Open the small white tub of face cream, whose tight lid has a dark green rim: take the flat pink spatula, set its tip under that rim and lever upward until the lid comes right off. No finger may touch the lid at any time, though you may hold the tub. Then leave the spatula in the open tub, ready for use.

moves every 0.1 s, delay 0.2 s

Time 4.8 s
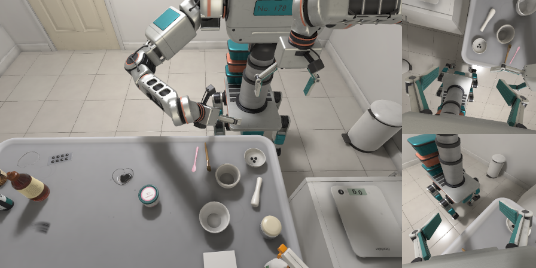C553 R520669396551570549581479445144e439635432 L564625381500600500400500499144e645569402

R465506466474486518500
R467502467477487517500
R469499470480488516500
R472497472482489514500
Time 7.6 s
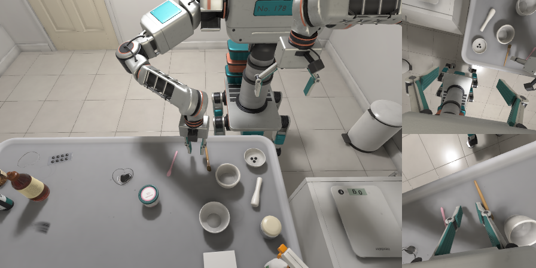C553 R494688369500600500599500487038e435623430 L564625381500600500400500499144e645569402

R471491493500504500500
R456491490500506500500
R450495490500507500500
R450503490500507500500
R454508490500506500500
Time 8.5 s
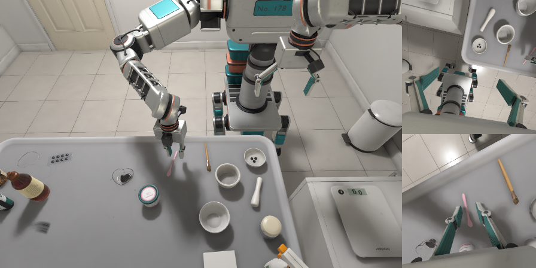C553 R472687365501600500597500478038e429620437 L564625381500600500400500499144e645569402

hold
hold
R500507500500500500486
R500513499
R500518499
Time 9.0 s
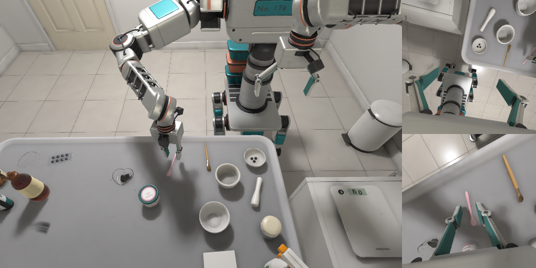C553 R471688364500600500597500477038e429620438 L564625381500600500400500499144e645569402

R500517499
R501515500
R501512500
hold
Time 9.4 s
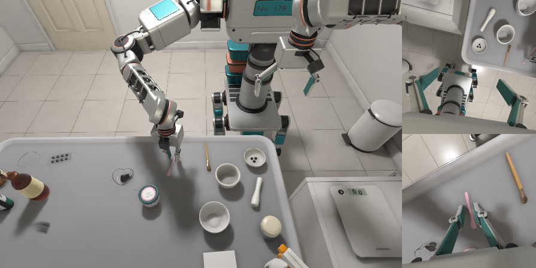C553 R471692364500600500597500477024e430622437 L564625381500600500400500499144e645569402

hold
hold
R500504500500501500484
hold
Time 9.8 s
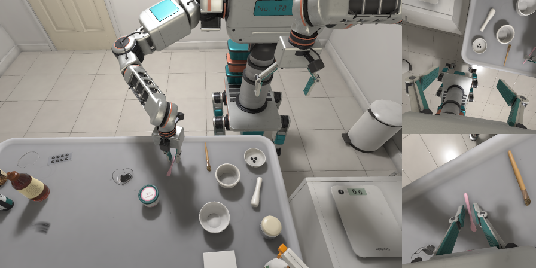C553 R471695364500600500597500477024e430623437 L564624381500600500400500499144e645569402

hold
R500503501500500500500
R500502501500500500497
hold
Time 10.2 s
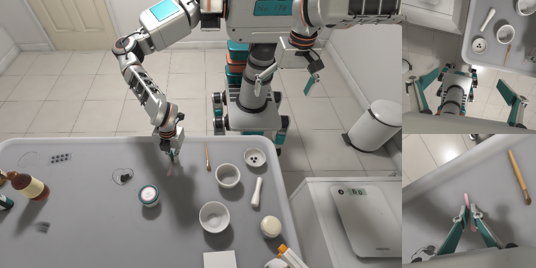C553 R471695364500600500597500476008e430623437 L564625381500600500400500499144e645569402

hold
R500495500 L494505496487500503460
R500487501 L488510493475500508460
R500479501 L482515491467500517460
R501473501 L479515491468501525500
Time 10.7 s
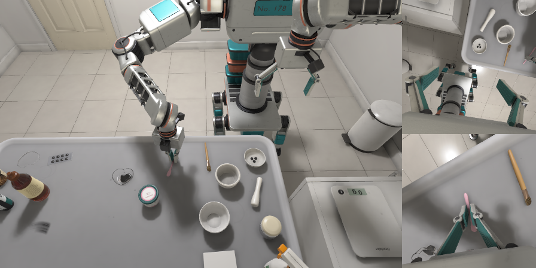C553 R471695364500600500597500477007e430623438 L563625381500600498400500499144e645569402

R504470502500499500500 L476517492474503533460e549554489
R507470504 L474518493481505539460e553575490
R511470507500498500500 L472520495490506542460
R515472511500497500500 L472521496497508543460
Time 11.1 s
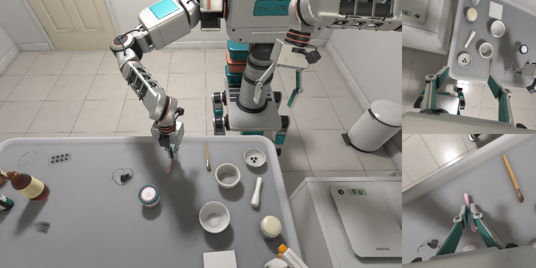C553 R471688365500600500597500477007e429620438 L557630378479591464402478503104e655576400

R521476514500496500500 L471523496504510542460
R526481517500495500500 L469526497509513541464
R530486519501494500500 L467531498514515539500
R531491521501493500500 L464536497518516537500
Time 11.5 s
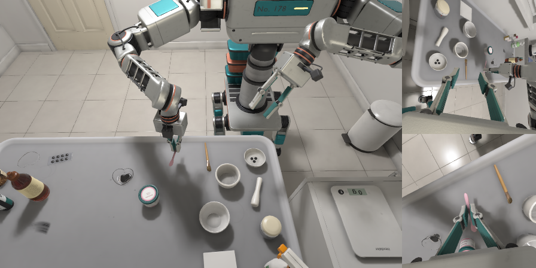C553 R475678367500600500598500479007e428617437 L548636376439569461422439513043e671606400

R531495521501492500500 L460541496520515532500
R531498521501492500500 L457543495520513527500
R530499520500491499500 L456545496516510520500
R529500519500491499500 L456546497511507513500
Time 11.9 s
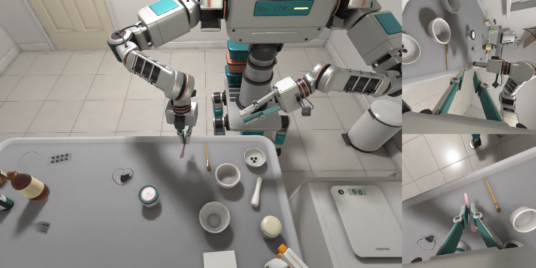C553 R485675374499600500599500486007e429616436 L537647376412544484454412510026e675636408

R529500519500491499500 L458545499
R527500518501492500500 L459543500
R519501513501494500500 L463542500
L465539500
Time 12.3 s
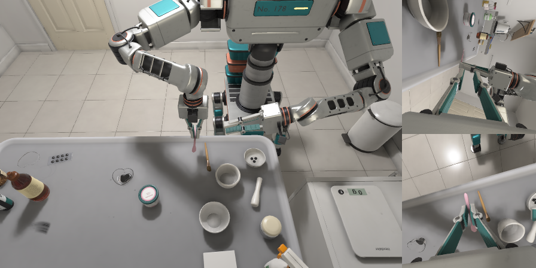C553 R494674380500600499600500496007e430617435 L523661375404528499472404500026e662651413

L467530500
L469520500
L471512500
L474509500
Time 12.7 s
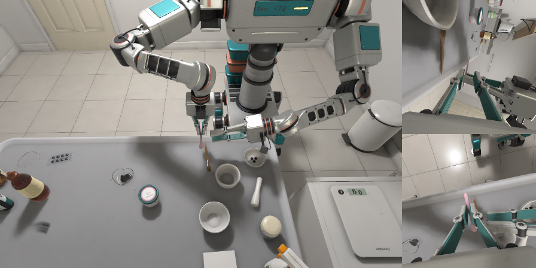C553 R499675383500600500600500501007e431617433 L512673375404528499472404500026e649656416

L476507500
L479507500
L485504500
hold
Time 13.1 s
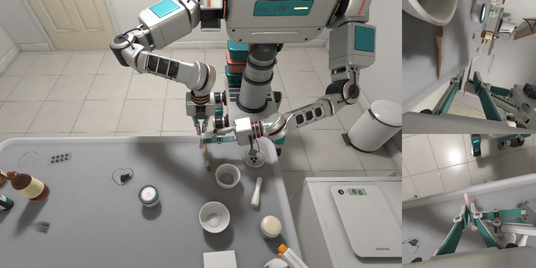C553 R499675383500600500600500501007e431617433 L503677375404528499472404500026e640657416

L497501499
hold
hold
hold
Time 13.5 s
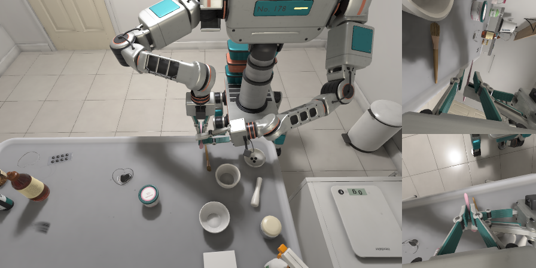C553 R499675383500600500600500501007e431617433 L499678375404528499472404500026e636657417

L500500500500500501474
L500499500
hold
L500499500500500500500
hold
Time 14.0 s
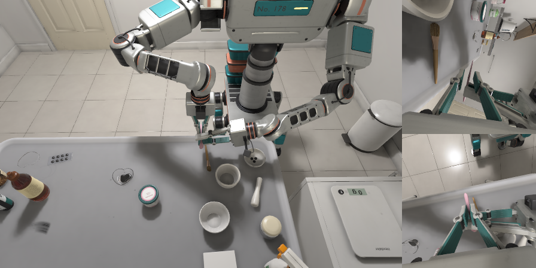C553 R499675383500600500600500501007e431617433 L499678374404528499472404500026e636657417

hold
R500500500500500500523
hold
hold
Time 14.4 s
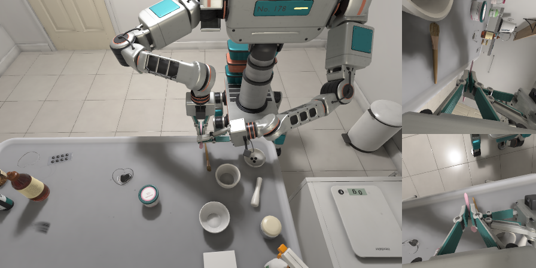C553 R499675383500600500600500501007e431617433 L499678374404528499472404500003e636657417

hold
hold
hold
R495493500500501500500
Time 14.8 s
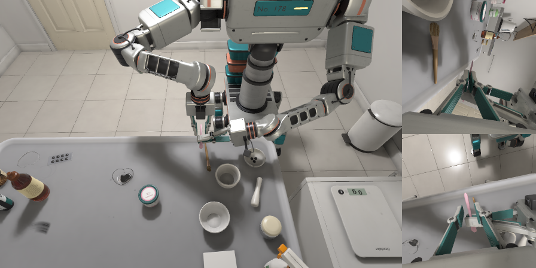C553 R499675383500600500600500501030e431617433 L499678374404528499472404500003e636657417

R487481499501503500500
R474475495504511499500
R462478488510523499500 L500500500
R455487482515533497540
R455495478518539495540
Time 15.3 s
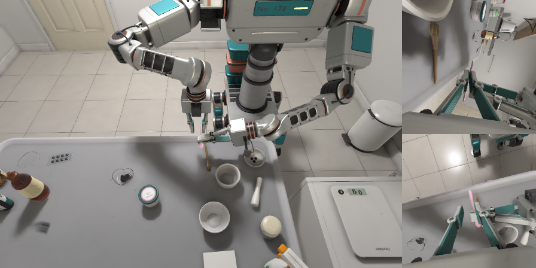C553 R494669382500600502600500495030e430615434 L499677375404527499473404500003e636657417

R458498475517541493540
R463500473516542492540
R466501471515542491534
R470502470514542489500
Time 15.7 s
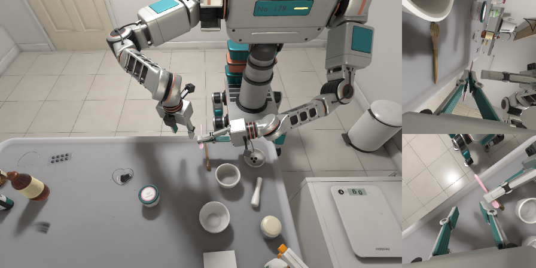C553 R480667375511598519589499455070e429613435 L499678374404528499472404500003e636657417

R471502469513543487500
R473503468511543485500
R474504467509543484500
R475504465507542483500
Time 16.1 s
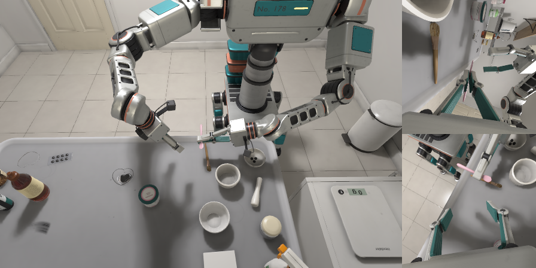C553 R471667366533591524559500420092e431615432 L499678374404528499472404500003e636657417

R474504465504542482500
R475505464502542482500
R474506464500543482500
R473506463498543482500
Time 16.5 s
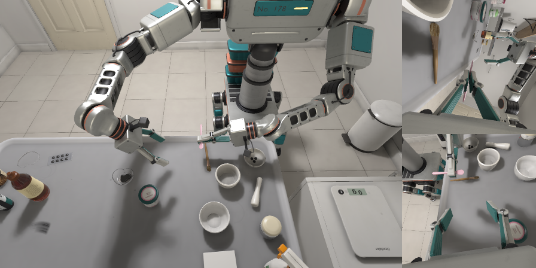C553 R463669355558581510517500401092e433619432 L499678374404528499472404500003e636657417

R472508463496543482500
R470510462493543482500
R469516463491543483500e497542536
R467523463490542484500e502546537
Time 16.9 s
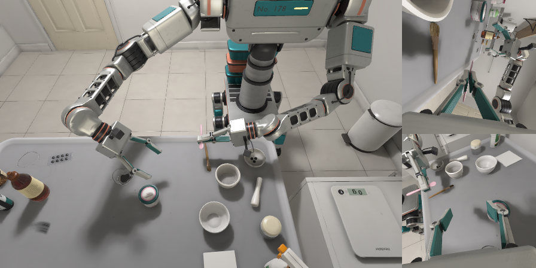C553 R455671343570568479471500404092e431627437 L499678374404528499472404500003e636657417

R472523471491534488500e505541531
R481517481493522493500
R490507491496511497500
hold
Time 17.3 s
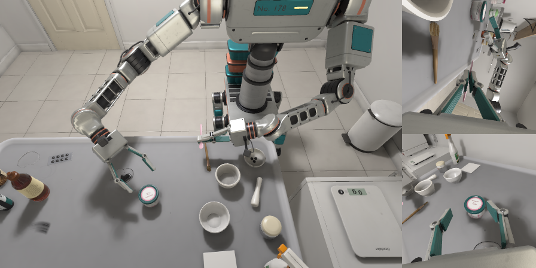C553 R446678333564553445435501424092e431640447 L499678375404528499472404500003e635657417

hold
hold
hold
hold
R503512498
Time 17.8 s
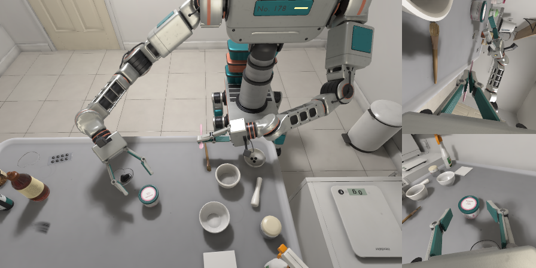C553 R444679331562551440430500429092e432644450 L499678374404528499472404500003e635657417

R505523495
R508531492
R509530490
R510526490
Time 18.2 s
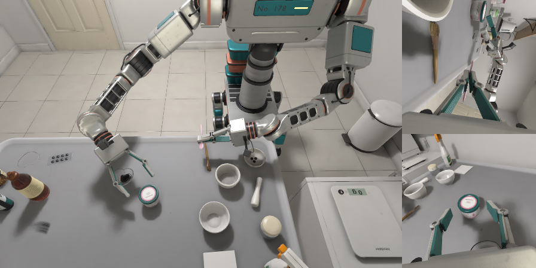C553 R445683330562551440430500428092e433645449 L499678374404528499472404500003e635657417

R511522490
R511518490
R510513490
R507508493
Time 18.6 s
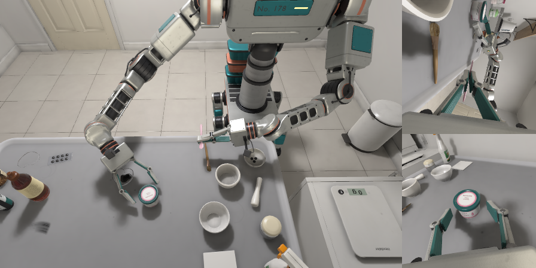C553 R448691327562551440430500428092e437648445 L499678374404528499472404500003e635657417

hold
hold
hold
R500500500500500500462
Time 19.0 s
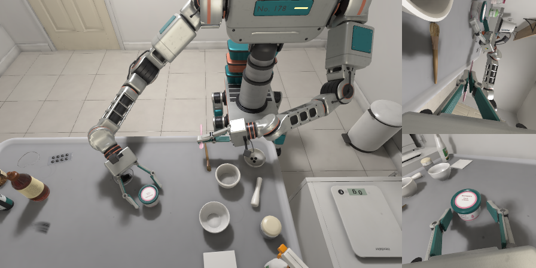C553 R450694325562551440430500428092e439649443 L499678374404528499472404500003e635657417

hold
hold
hold
hold
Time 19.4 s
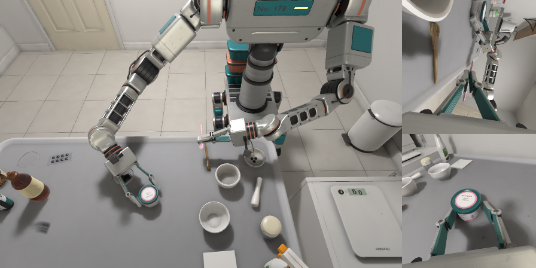C553 R451694325562551440430500428062e439649443 L499678374404528499472404500003e635657417

hold
hold
R500500500500500500490
hold
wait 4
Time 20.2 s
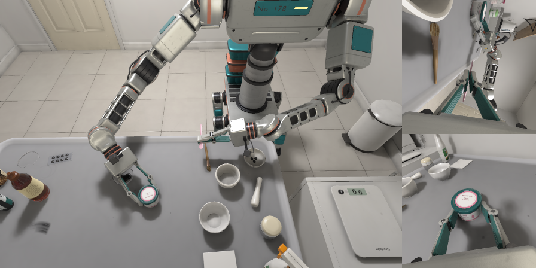C553 R450694325562551440430500428061e440649443 L499678374404528499472404500003e635657417

R505491505500498500500
R511484511500494500500
R522480524500488500500
R533482536500482500500
R543489546500477500500
R548495551500475499500
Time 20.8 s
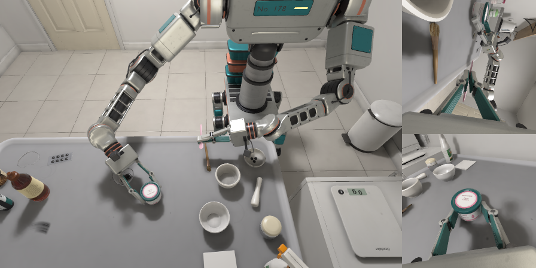C553 R453690328564551443434500425061e437648445 L499678374404528499472404500003e635657417

R550497554500473499500
R549499554500473499500 L500500503
R549500553500473499500e496500510 L500501516
R546502551500475499500e498501507 L499503532
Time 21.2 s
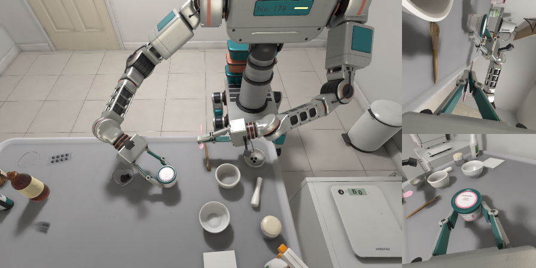C553 R467688343576551460454500411061e433647451 L499678374404528499472404500003e635657417

R541507545500478499500e501503504 L496508543
R534511538500481499500e502504502 L493513544
R524515527500486500500 L487522533
R516517517500491500500 L483527518
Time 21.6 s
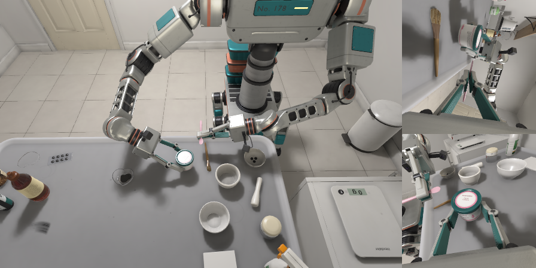C553 R482688359584551482480500402061e432647454 L499678382404528498472404500003e638658418

R508513508 L482527503
L484522494
L490514493
hold
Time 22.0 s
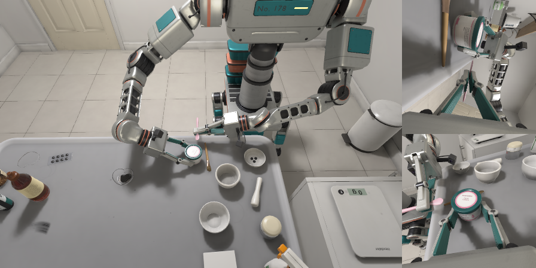C553 R488693366586551493492500400061e433649454 L494686390404527499473404500003e635662422

hold
hold
hold
hold
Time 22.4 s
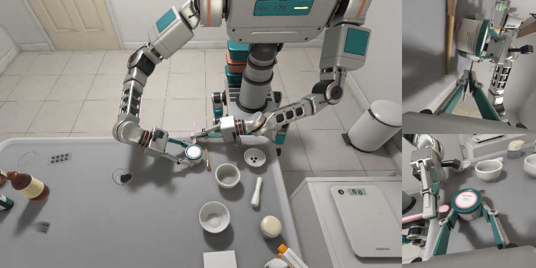C553 R488694366586551493492500400061e433649454 L492689388404527499473404500003e631663424

hold
L500500499e501496496
Le502492492
L500500498
R500502500 L500500495e500492493
R500503500 L500501493
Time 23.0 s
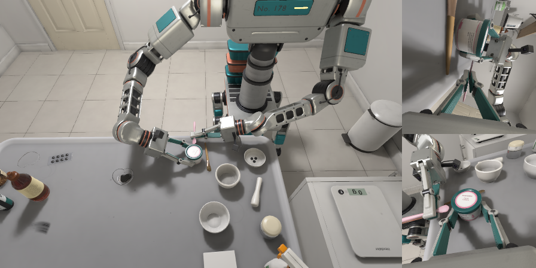C553 R488694366586551493492500400061e433649454 L492689388404528499472404500003e631662423

L500500490
L500499490
R500503500500500500500 L500499492
hold
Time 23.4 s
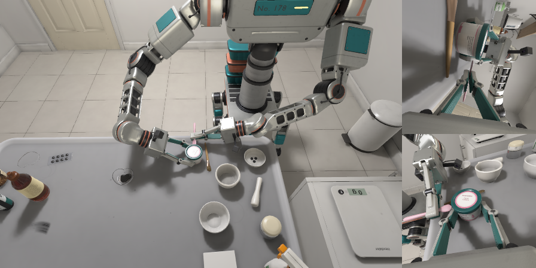C553 R488694366586551493492500400061e434649454 L492689386404528499472404500003e631660421

L500498498
L500496498
L500494499
R500503501 L500493499
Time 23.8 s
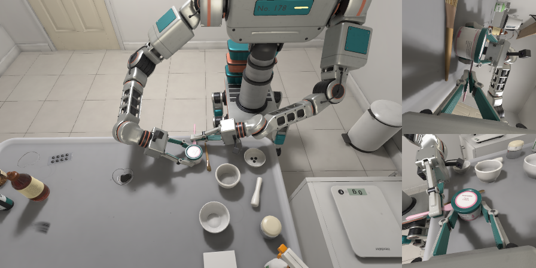C553 R488694366586550493492500400061e434649454 L492689384404528499472404500003e630660421

L500493499
L500492499
L500490499
L500492499
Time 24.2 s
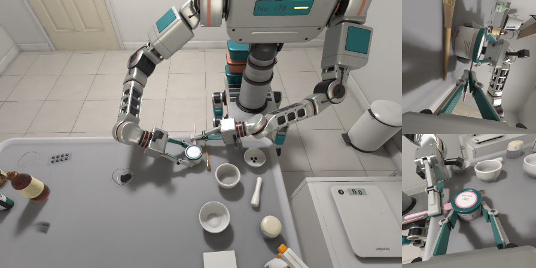C553 R488694366586550493492500400061e434649454 L492688384404528499472404499003e631659420

hold
hold
L500500500
hold
